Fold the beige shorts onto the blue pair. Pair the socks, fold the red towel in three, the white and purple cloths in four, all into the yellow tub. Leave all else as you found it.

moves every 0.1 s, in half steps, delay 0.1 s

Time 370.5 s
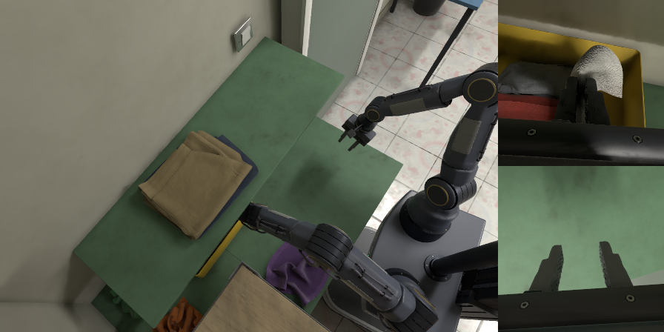C566 R566794398469595493432483571040e635682380 L435783343419542541545500589008e529705284

hold
hold
hold
L499502490499500498500
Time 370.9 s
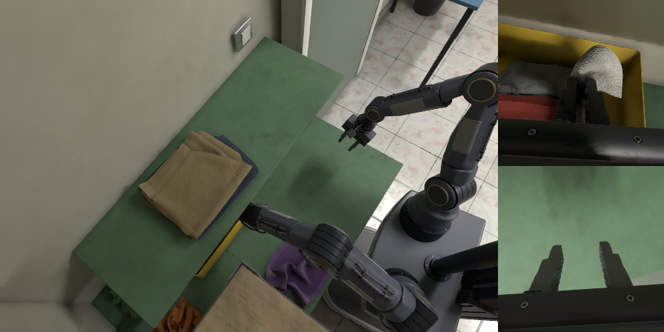C566 R566794398469595493432483571040e635682380 L435783343419542541545500589008e529705284

L496506482496500495500
L492512475495498491500
L491516471494498489500
L489518468494498489500
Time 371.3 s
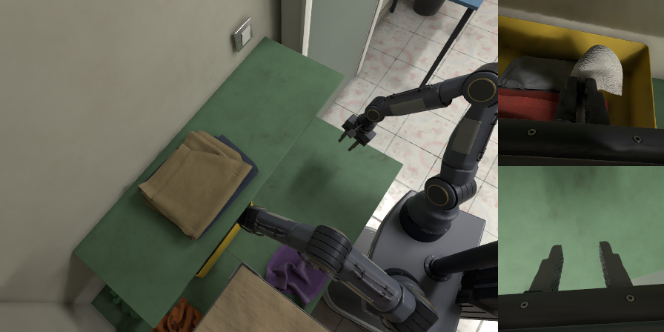C566 R566794398469595493432483571040e635682380 L434785339421547539545501589008e529704283

L488516468495498491500
L486516469493496492500
L486516469493496492500
L486516471496498493500
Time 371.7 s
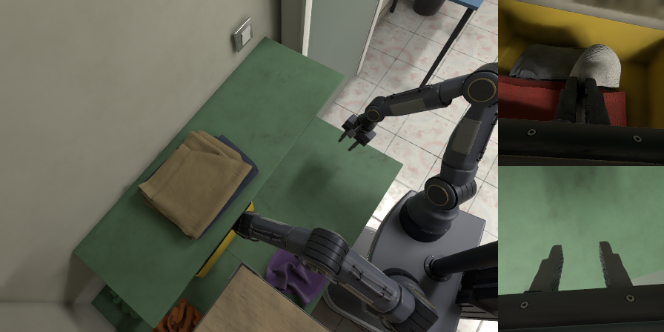C566 R566794398469595493432483571040e635682380 L431789333424554536544502590008e527705282

L484518470496498495500
L482516472494496496500
L482516472494496496500
L482514472494496496500
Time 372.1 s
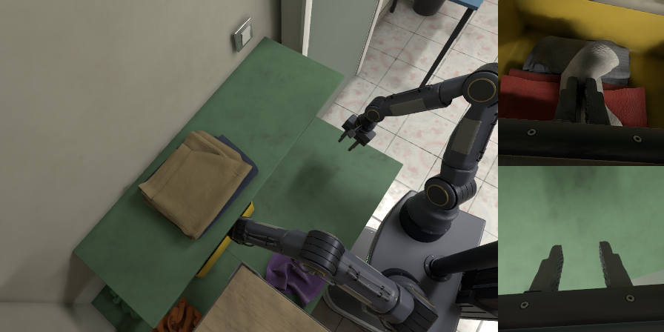C566 R566794398469595493432483571040e635682380 L427793327426559533542503590008e525708281

L482514470494496496500
L482516470494496496500
L482516470496496495500
L482516472496496495500
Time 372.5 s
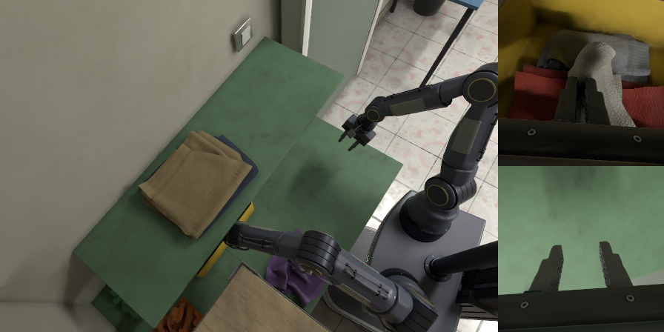C566 R566794398469595493432483571040e635682380 L423797321428563528541505591008e523710282

L483516474494496496500
L483518474494496494500
L481518473494496494500
L481518473494496496500
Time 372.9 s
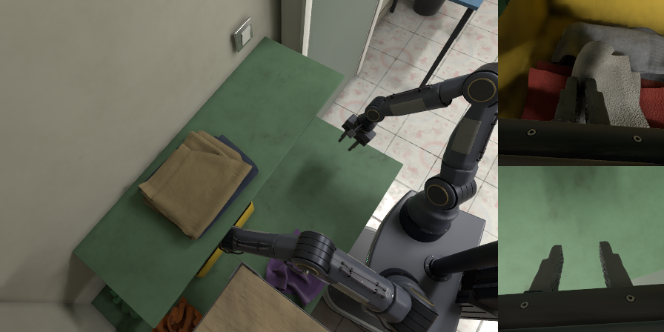C566 R566794398469595493432483571040e635682380 L419801316430567524539507592008e521714282

L481514475495496497500
L481514475495496497500
L481512473495496497500
L480512471497494497500
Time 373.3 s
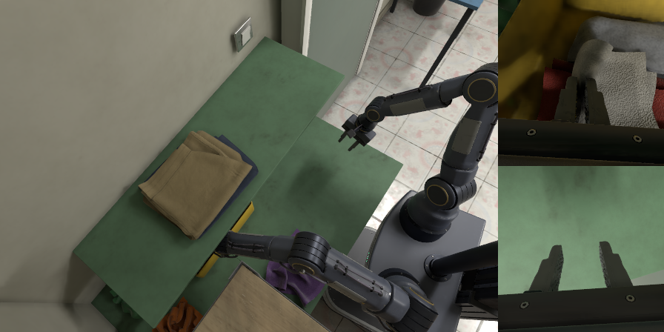C566 R566794398469595493432483571040e635682380 L414805310432570520537509593008e518719283

L482510470497494497500
L486508475
L490506482497496499500
L495502491
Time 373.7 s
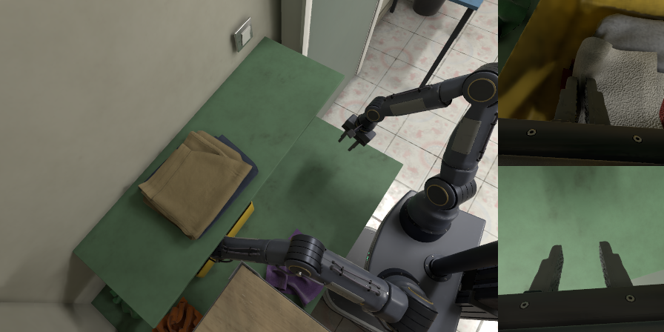C566 R566794398469595493432483571040e635682380 L411807305433572517534510593008e516723282

hold
hold
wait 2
L500498494500500500510
L498498492502500499517
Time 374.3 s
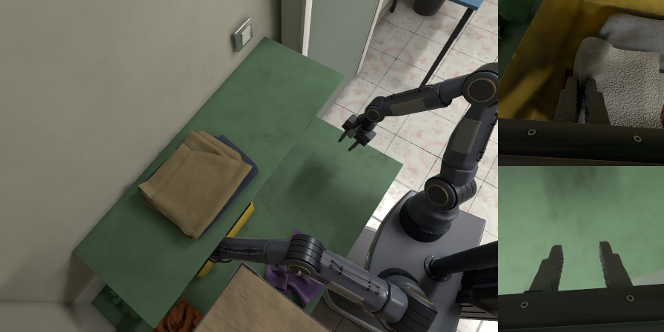C566 R566794398469595493432483571040e635682380 L410807305433572516534511594008e516724282

L495496491
L497494490503500501528
L501488496505498503500
L504482499506494506503
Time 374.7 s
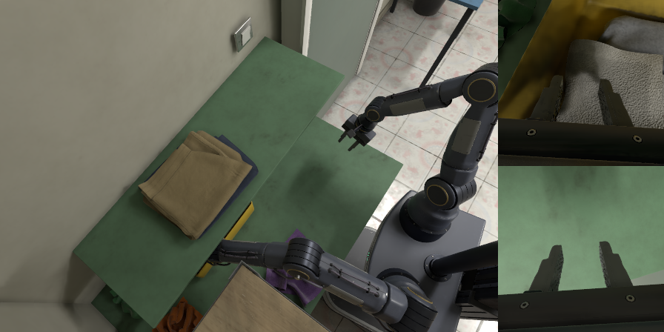C566 R566794398469595493432483571040e635682380 L409807303433572517534509594041e515724280

L509474503508494510500
L513470506509494514500
L520468510509494516500
L528468514508494518500
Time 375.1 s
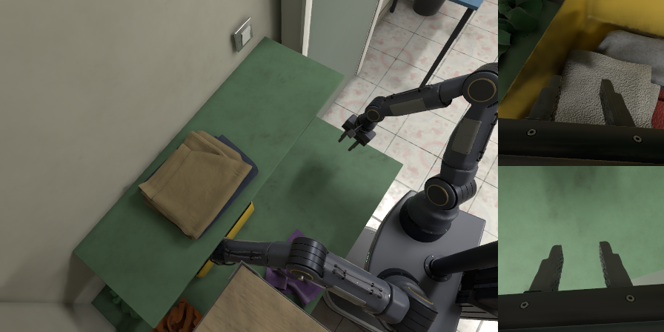C566 R566794398469595493432483571040e635682380 L411801304426565518529506596042e517719279

L530468515509492514500
L529472512508490506500
L530476509513488500500
L530480509520488498497
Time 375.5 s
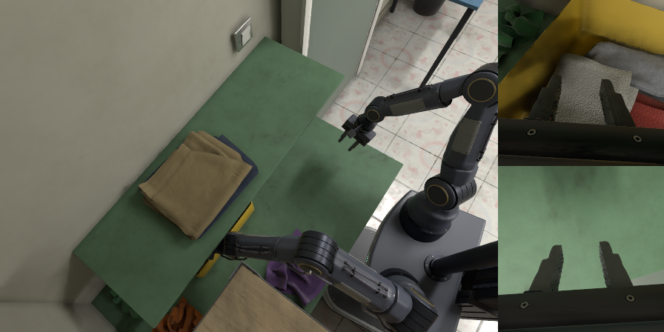C566 R566794398469595493432483571040e635682380 L417795307420558517522502597042e522712282

L530480507526486496500
L532480507530484496500
L532482507532482496500
L529484505532482496496
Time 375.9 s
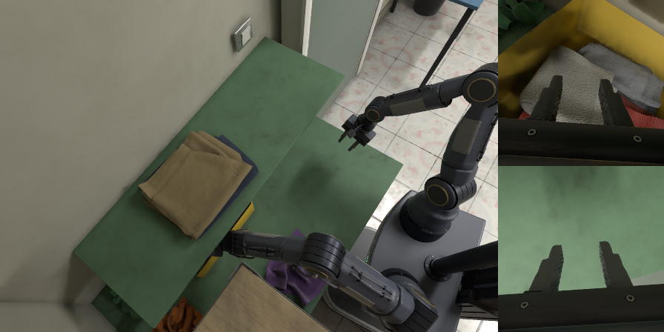C566 R566794398469595493432483571040e635682380 L424791309419556520511481598039e525706279

L525486505529482499500
L521486501527480500500
L521490501526480496500
L522490503523482494500
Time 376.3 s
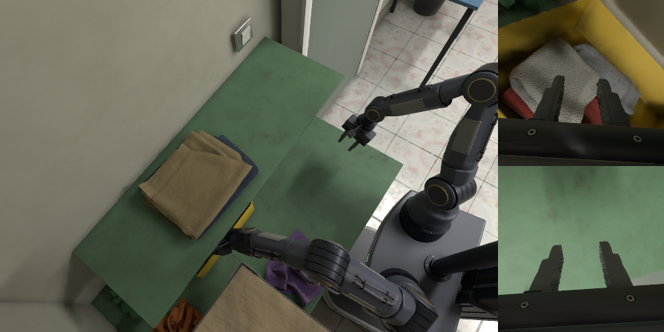C566 R566794398469595493432483571040e635682380 L429788310417553520496460592036e527702275

L522492503523484493500
L521492501524484490497
L520492502525484488500
L520496502527486485500
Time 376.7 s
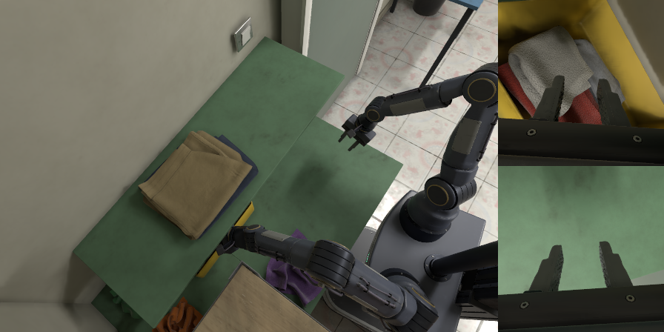C566 R566794398469595493432483571040e635682380 L433787311418554519484447583036e529699274

L518496503527488485500
L515496501525490486497
L513496500522492489500
L508498499516494493500
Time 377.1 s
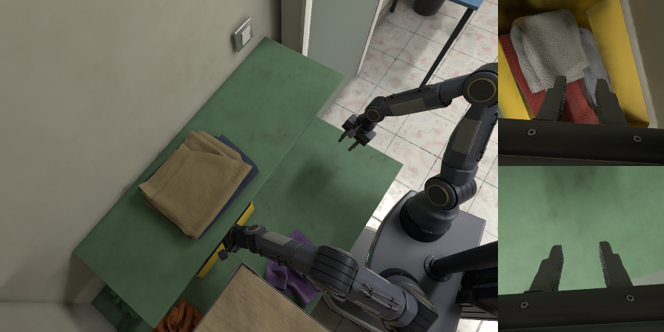C566 R566794398469595493432483571040e635682380 L437786312423559523469433568032e530696270

hold
hold
L501498497
hold
R499498496 L503498497
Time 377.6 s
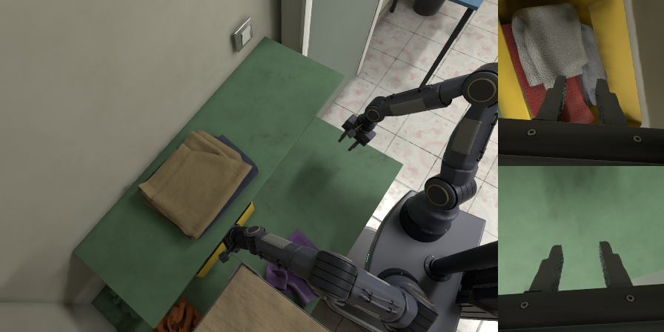C566 R566794398469595493432483571040e635682380 L437786312424560524466431564032e529696267

R490498482498500501500 L511498496501500497500
R480500464 L520498496503500495500
R469500445496498499500 L529496493502500493500
R458502430494498500497 L539498489503498489500
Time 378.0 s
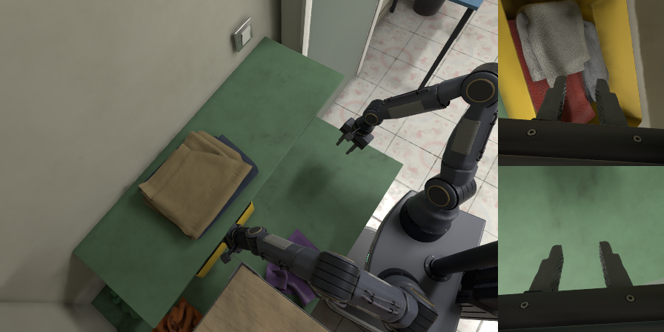C566 R563794393469595492431484571040e633682380 L440786312425562525464431563032e530695266

R455502426494498500500 L542496488503498489500
R454504423493498498500 L544498488503498489500
R455504420493498498500 L544498486503498489500
R456506424494498500500 L540500487501498489500
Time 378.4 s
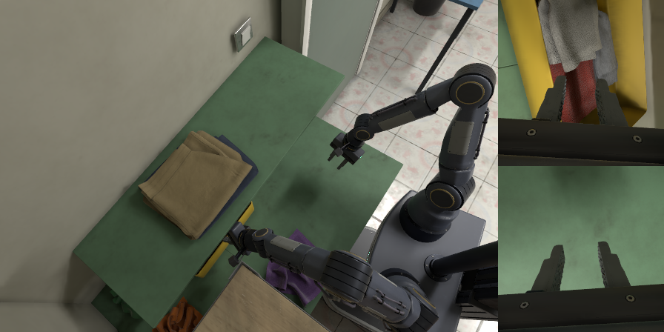C566 R553795377471595486430488571037e626682380 L449786309430567525458433561032e535690266

R456506422494498500500 L541500484501498489500
R457508426496498499500 L541502483501498489500
R457508426496500499500 L538504481500498487500
R456510424493500498497 L538504481500498487500
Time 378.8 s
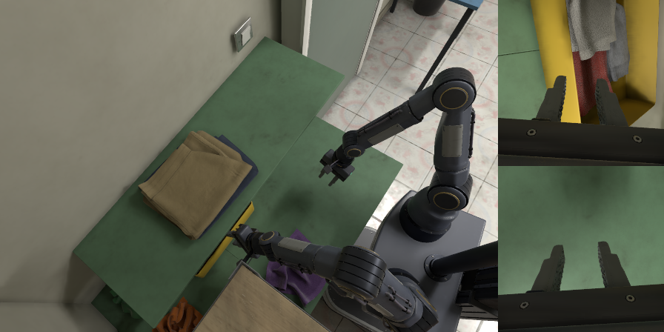C566 R543797360471594482429492570037e614684379 L458786306436573525451437560032e542685268

R459514425493498498500 L541502483500496487500e547494554
R460516423496498499500 L540504481498496488500e548498558
R459518425496498499500 L540504481498496488500
R461520426496498499500 L539506477498496486500
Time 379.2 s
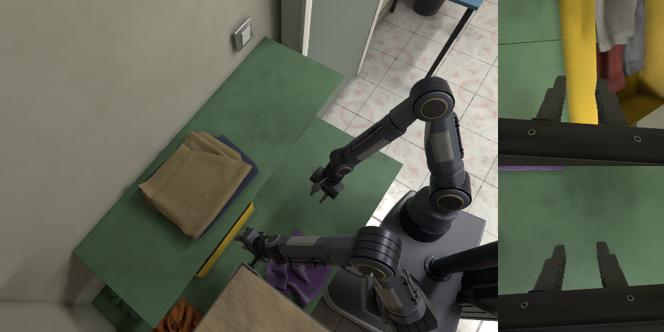C566 R534800344473594478428496570034e601686374 L466787303442578523444442559032e551684278

R467516439496500499500 L532506481498496488500
R477510457 L523504486499498492500
R491506478498500501500 L512502492
R498502492498498501497
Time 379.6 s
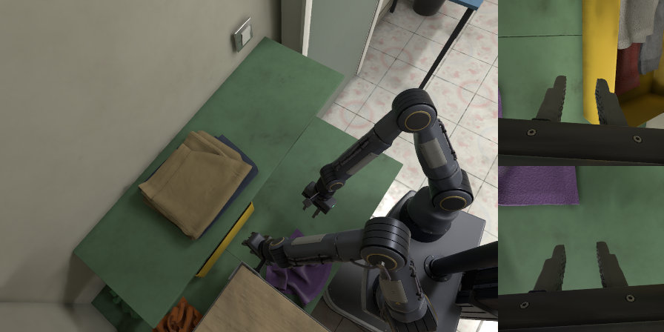C566 R528804332474593476428498570034e590689368 L472788299448583521439447558032e557683282

R502498499500500500497
R502498499500500500500
hold
hold
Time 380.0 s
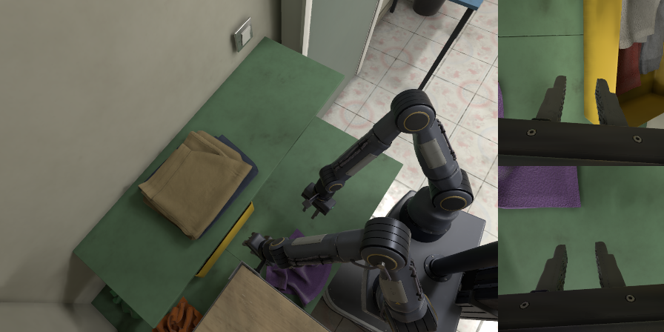C566 R528804332474593475428498569031e589690368 L472788299448583521439447558032e557683282

L502498499
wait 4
R503498501 L503498501
hold
hold
R502500499
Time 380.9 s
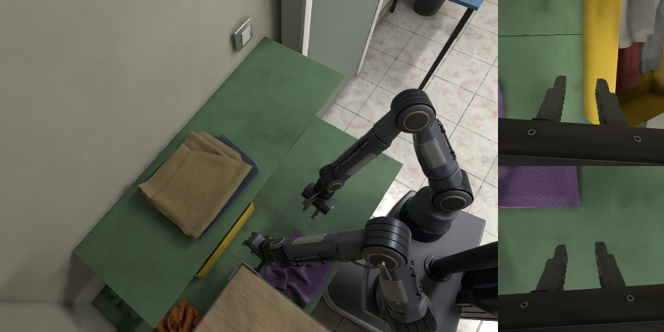C566 R528804332474593475428498569031e589690368 L472788299448583521439447558032e557683282

L502500499
hold
L504500499
L507504502499500496500
L514510504499500492500e496504508
L521516506501500489500e490502495
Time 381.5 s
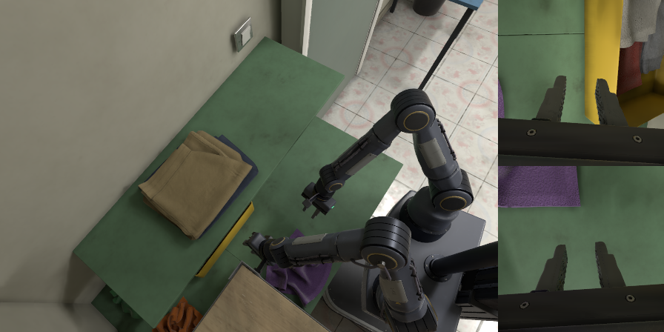C566 R528804332474593475428498569031e589690368 L472789299449584521438448558032e557684284

L527522504501500485500e487502492
L533528506499500479500e485504494
L539528504497500478500e484504495
L543530496494498477500e483504493
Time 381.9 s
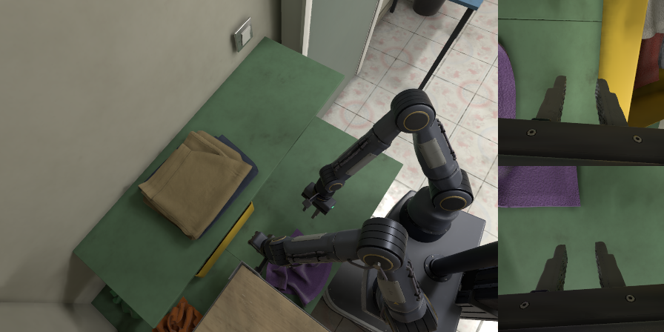C566 R528804332474593475428498569031e589690368 L478794301459589521432455558032e555684282

L545532490491496473500e480504490
L544530481489494472500e478506490
L543526476486492475500e480506490
L538524469481492479500e479506488
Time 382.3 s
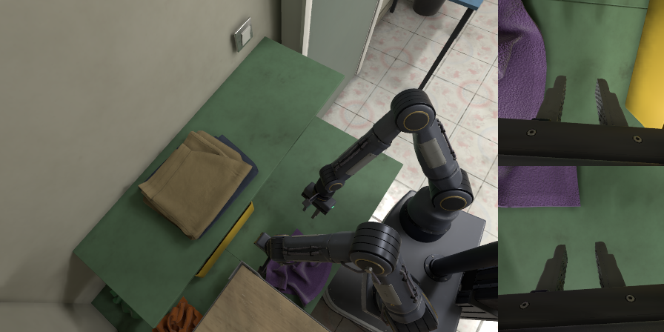C566 R528804332474593475428498569031e589690368 L487801299476596515424472558032e551685280

L532518462478490484500e479506488
L524512458475488487500e481504487
L515508457474488492500e481506487
L505504456476488497500e481506487
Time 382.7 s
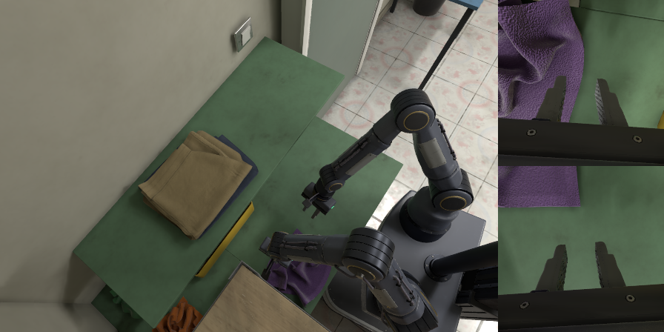C566 R528804332474593475428498569031e589690368 L494805292489599498417492555032e547685277

L497498459478488503500e484504489
L494494462478488505500e486504490
L491492465479490507500e487506492
L489492472484492507500e490504495
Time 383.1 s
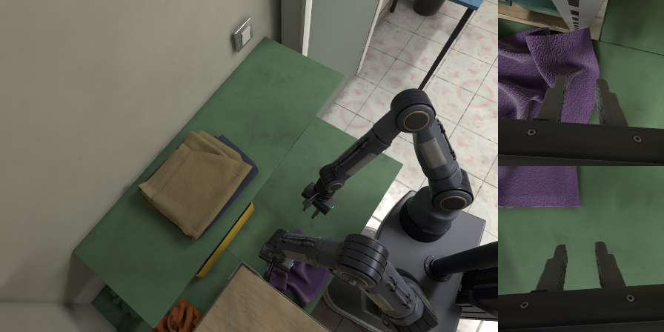C566 R528804332474593475428498569031e589690368 L493805283490597480412501548032e544686274

L489492480488494508500e492504496
L492494488492496507500e495502497
L496496493e496502499
L499498496e498502501
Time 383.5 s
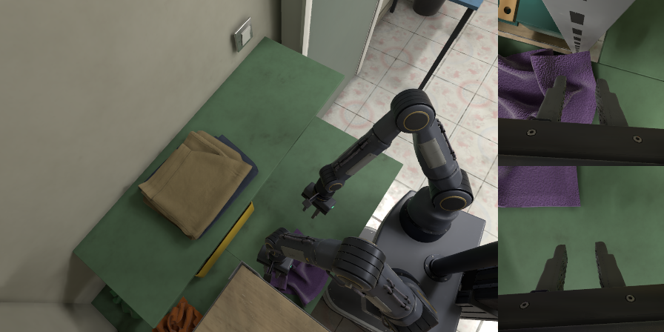C566 R528804332474593475428498569031e589690368 L491804278486594470410500544032e542687273

Le498502501
hold
hold
R494502489 L501502497500498500500
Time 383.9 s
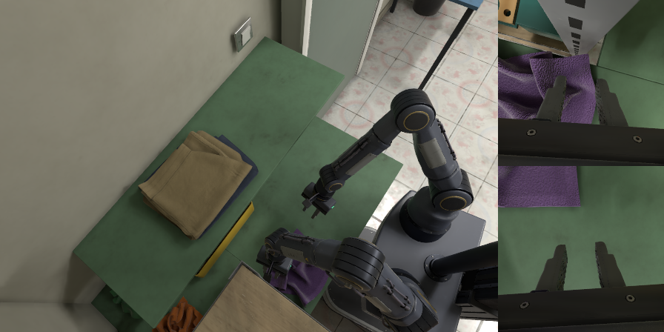C566 R528804332474593475428498569031e589690368 L490804278485594469410500544032e542687273

R488504477498498501500 L500506494500496500500
R482510464498496501500 L499510490500496500500
R477514457498496501500 L499514490500494500500
R477516457498496501500 L499516490500494500500
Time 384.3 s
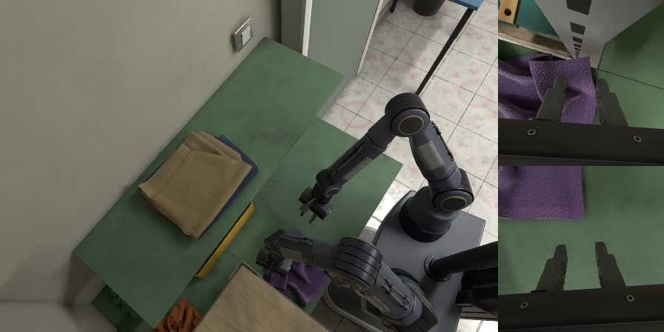C566 R524806327474593474427499568031e586691367 L490806276486594469409500541032e541688273

R479518461498496501500 L499518490501494502500
R483520468498496501500 L499520490
R487520473498496501500 L499520490500496500500
R490524476500496500500 L499524492
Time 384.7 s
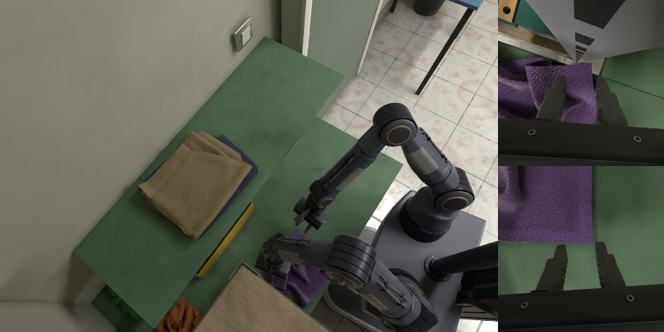C566 R520810319475593472425500566031e579695362 L489810274487594469407500538032e539690275

R491526480 L500526494500498500500
R494526483500498500500 L500526494500498500500
R498524486 L500524494
R500520494 L501522497
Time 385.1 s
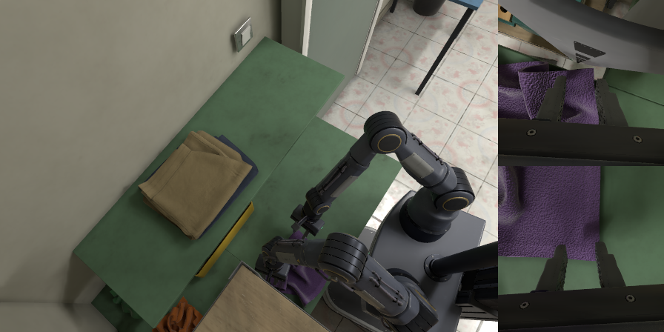C566 R518816315476593471423500564031e573699359 L489816273488594468407500536032e536694277

R502516499 L502518499
R503514501 L503514501
R502512499 L503512501
R502508499 L502508499
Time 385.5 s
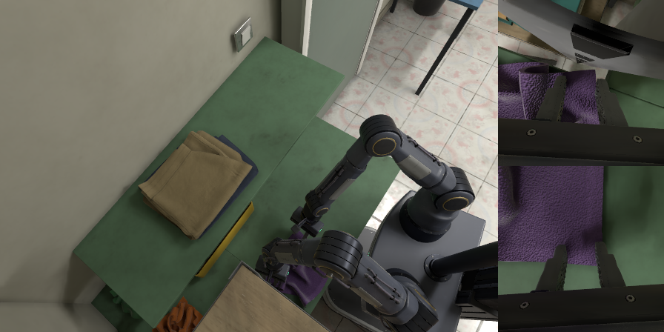C566 R518820314476593471423500564031e570702358 L489820273488594468407500536032e534696279

R502504499 L502504499
hold
L502504499
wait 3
R502502499500500500494 L504504499500500500492
R504502499500500500490 L504504499500500500490
R506502498 L506504498
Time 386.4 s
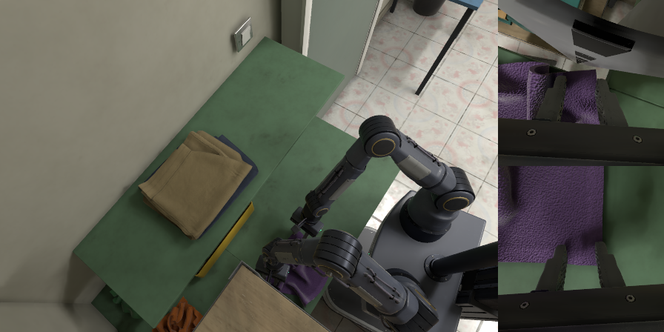C566 R518820314476593471423500564031e570703358 L489820273488594468407500536032e533697280

R505502496500500500490 L508504498
R507502496500500500490 L507504496500500500490
R507502496500500500490 L509504495500500500490
R507502496 L508504498500500500497
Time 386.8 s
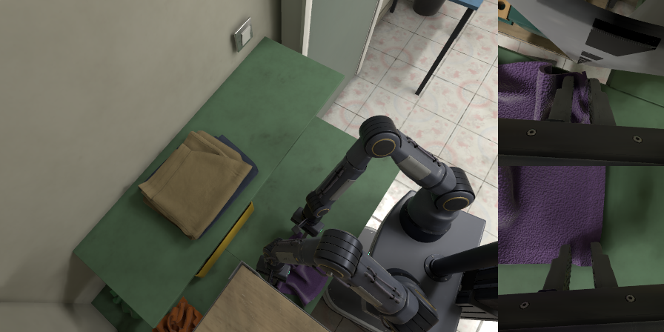C566 R518820314475593471423500564021e570702357 L490820272488594468407500536013e534697280

R507502496500500500494 L508504498500500500494
R507502496 L508504498
R507502496502500499503 L508504498
L508504498
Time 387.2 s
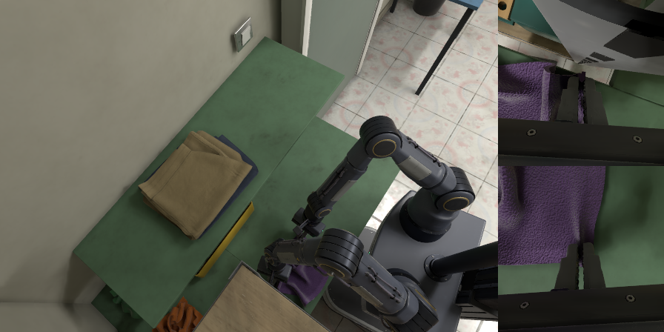C566 R519820313475592471423500564005e570702357 L490820272487594468407500536005e534696280

R506502498499500498500
hold
R504504499500500500495
hold
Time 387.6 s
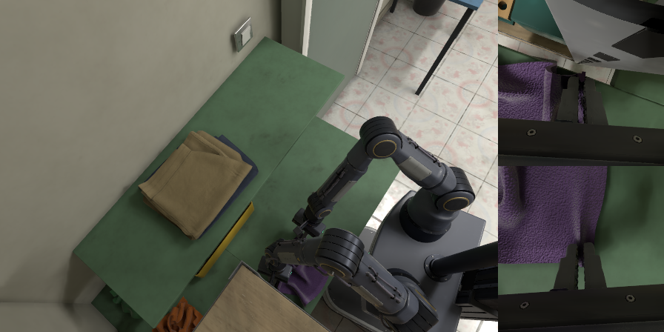C566 R519820313476593471423500564006e570702356 L491820272487594468407500536005e534696280

hold
L506504498
hold
hold
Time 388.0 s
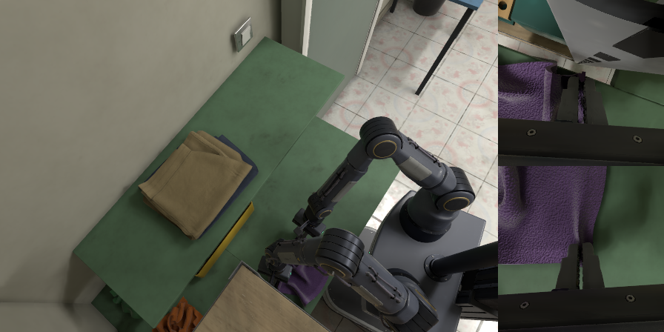C566 R520820312475593471423499564004e570702356 L491820272487594468407500536005e534696280

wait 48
R504498501 L504500499
R503494503 L504494501
R502486506 L502486506500502500500
R502478508 L501478510
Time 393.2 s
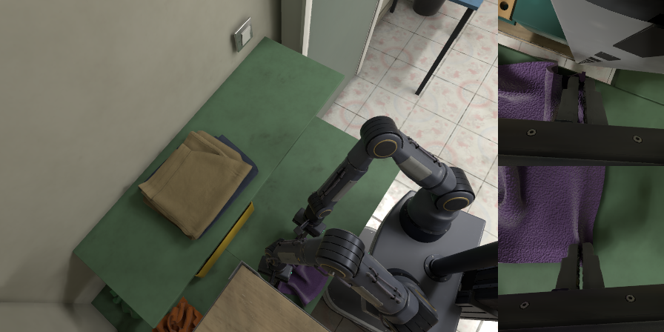C566 R520819313476593471423500564004e571701356 L491820272488594468407500536005e535696280

R504476511501500502500 L500474513501504502500
R504474513 L501472515
R502472514503500501500 L501472516501504502500
R501472516503500501500 L502470518501504504500
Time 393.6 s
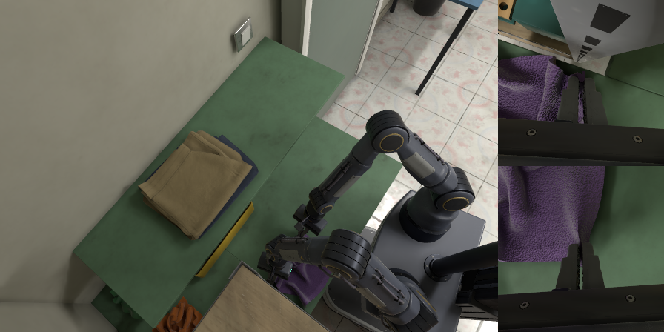C566 R520814315475593472423499564004e574698358 L491814275486594469408499538005e538693279

R504470520503500503500 L504468520503504503500e515482487
R506468525503500503500 L506468523503504503500e514482485
R507466527503498503500 L504466526503504503500
R506466530505498503500 L506466530504504505500
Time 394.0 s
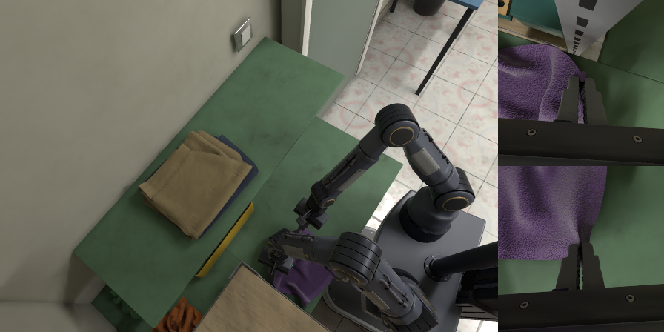C566 R521808320473593474423496564004e579694361 L491808280483594471409496541005e541689276

R507462534506500504500 L507464534506504504500
R507462535506500504500 L509462533506506504500
R509462535506498504500 L509460533506506504500
R509460535506498504500 L509460535506504504500
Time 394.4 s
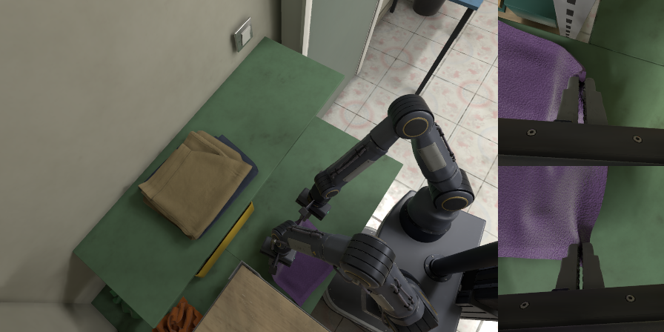C566 R522800328471593477423492563004e587689364 L492800287479595475411491544005e546685274

R509456535506500506500 L510458537506504506500
R510454537508500506500 L510454537506504506500
R513452540508498506500 L512450538504504507500
R512450542508498506500 L512450542507506508500
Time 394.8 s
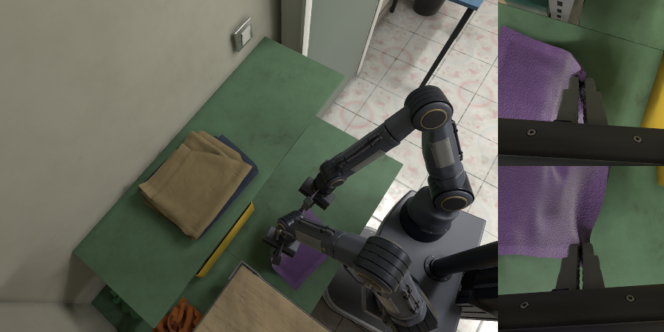C566 R524790336468593481423485562004e596684366 L494790295474595480413486546005e552681271

R514448544508500506500 L514450544507506508500
R514450544509500508500 L514450542507504508500
R515452546509500508500 L514452544507504508500
R517456545508500506500 L514454544507504508500
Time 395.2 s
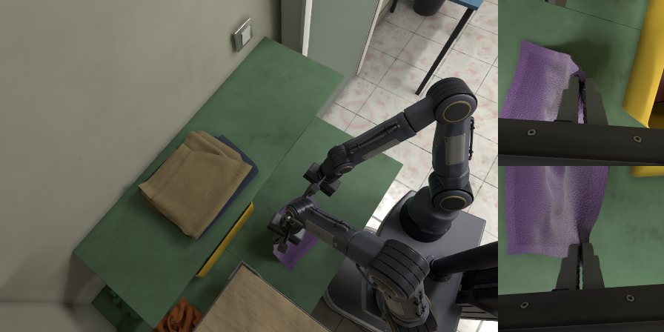C566 R526779345463592487423478560004e608680368 L497779305468594486415478549005e559677269

R517458545509500508500 L517458545507506508500
R519458546509500508500 L519460546507506508500
R522458549511500509500 L521458550509506508500
R523460551511500509500 L522458549511504509500
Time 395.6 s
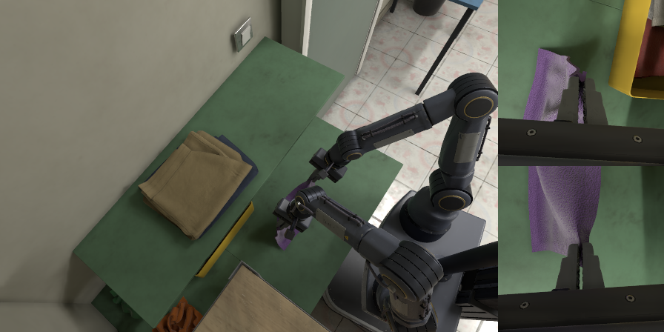C566 R530770356458591492425470559004e620677369 L500770315462592492419470551005e564675268

R523462551511502507500 L524462549509504510500
R525464551509502508500 L525466551509506510500
R525472551509500508500 L524472549507504508500
R525478551506500506500 L524476547506502506500
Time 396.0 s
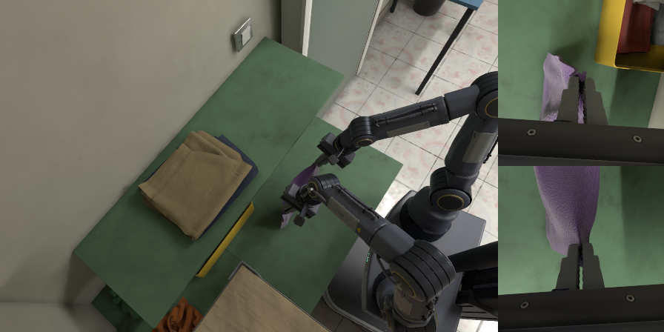C566 R535763367453588499427462557004e631675367 L505763326456590500423462551005e569674267

R527482550506500504500 L524482549504502505500
R526486546504500505500 L525490544503502503500
R520492536 L522494535
R514496525 L516496524
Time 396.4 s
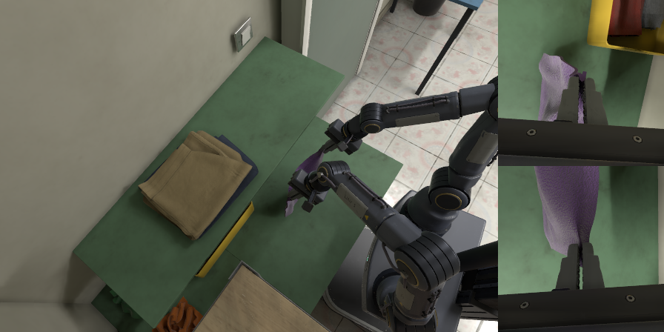C566 R541760378450587501428458556004e639675366 L510760336453588503425458551005e572674272

R508498512 L508498510
L503498501
hold
hold
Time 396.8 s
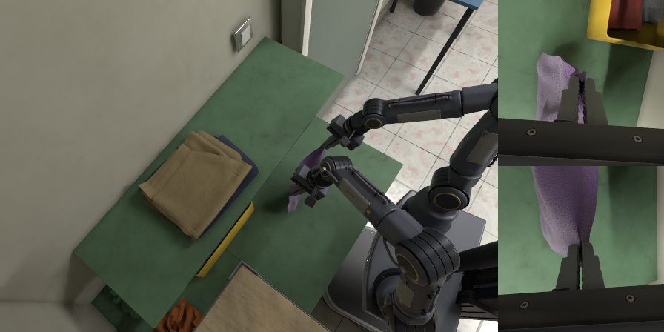C566 R542760380450587501428458556004e640675365 L512759339453588503425458551005e573675274

R501498497
hold
L499498496
R501498496 L498498494
